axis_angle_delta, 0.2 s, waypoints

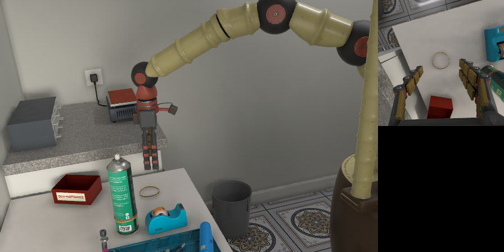R 395 657 882, 0 2 -100, -98 20 0, 85. Camera -675 798 1409, 90 -23 -37, -27 -96 -6

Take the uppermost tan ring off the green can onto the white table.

position: -0.1 -0.1 1.0; rotation: -0.92 0.39 -0.06 0.3
